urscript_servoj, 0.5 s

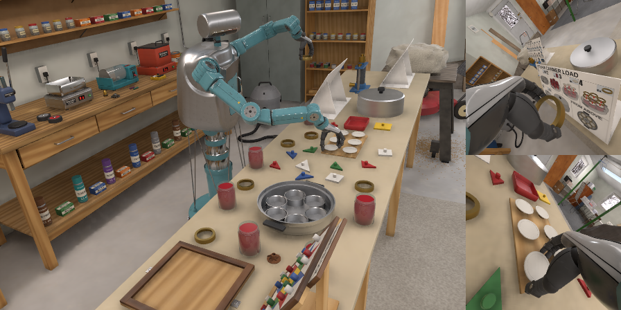R joints 56 19 -29 53 47 -59 -23, 662 -226 29, 0 1 -100, 87 50 0, 66, tips 15 5 125, 24 88 126, 6 85 125. L joints 121 51 -92 108 72 -112 102, 500 319 348, 0 0 -100, -57 -82 0, 65, tips 15 -6 125, 23 -86 125, 6 -87 125. Torso joints 303. Base. Camera 668 -1906 818, -26 86 -44, 97 25 -8
servoj([0.9830, 0.3247, -0.5021, 0.9192, 0.8280, -1.0371, -0.4079]) # right
rq_move(79) # right
set_thumb([0.015, 0.005, 0.125]) # right
set_index([0.024, 0.088, 0.126]) # right
set_middle([0.006, 0.085, 0.125]) # right
servoj([2.1043, 0.8952, -1.6100, 1.8819, 1.2610, -1.9599, 1.7869]) # left
rq_move(81) # left
set_thumb([0.015, -0.006, 0.125]) # left
set_index([0.023, -0.086, 0.125]) # left
set_middle([0.006, -0.087, 0.125]) # left
set_torso([0.303])
set_base([0.000, 0.000, 0.0000])

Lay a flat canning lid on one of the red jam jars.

rq_move(90) # right
set_index([0.024, 0.082, 0.126]) # right
set_middle([0.006, 0.083, 0.125]) # right
rq_move(120) # left
set_thumb([0.018, -0.042, 0.119]) # left
set_index([0.022, -0.067, 0.123]) # left
set_middle([0.006, -0.070, 0.122]) # left
set_base([0.000, 0.000, -0.0003])
